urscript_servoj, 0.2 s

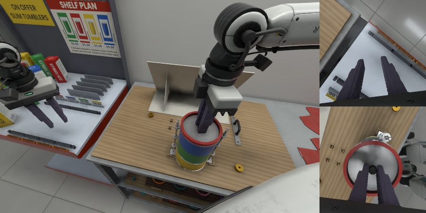R joints 128 60 -112 132 -69 86 -3, 322 -230 214, 0 0 -100, -94 33 0, 17. L joints 93 32 -93 68 -87 89 -131, 577 224 141, 0 0 -100, -22 98 0, 36. Torso joints 361. Base. Head -21 45. Camera 146 -29 532, 66 -25 -71, -36 -93 0
servoj([2.2272, 1.0469, -1.9554, 2.2992, -1.2064, 1.5096, -0.0574]) # right
rq_move(221) # right
servoj([1.6292, 0.5531, -1.6280, 1.1903, -1.5119, 1.5620, -2.2876]) # left
rq_move(183) # left
set_torso([0.361])
set_base([0.000, 0.000, 0.0000])
set_head([-0.3651, 0.7851])

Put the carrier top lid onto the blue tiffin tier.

servoj([2.2247, 1.0474, -1.9565, 2.2997, -1.2092, 1.5083, -0.0615]) # right
rq_move(180) # right
servoj([1.6292, 0.5522, -1.6281, 1.1890, -1.5118, 1.5622, -2.2880]) # left
set_head([-0.3638, 0.7850])
